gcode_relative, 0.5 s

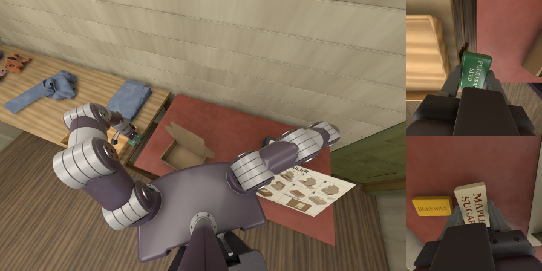R 161 -695 59, 0 0 -100, -79 62 0, 54. L 472 313 137, -1 0 -100, -71 -70 0, 54. Base. Camera 4 -20 913, 44 -11 -89, -24 -97 0

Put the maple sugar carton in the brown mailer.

T1 G91 G1 X29.0 Y66.4 Z95.5 A0.0 B0.0 C0.0 S44.5
T2 G91 G1 X-0.4 Y0.9 Z-0.1 A0.0 B0.0 C0.0 S44.3
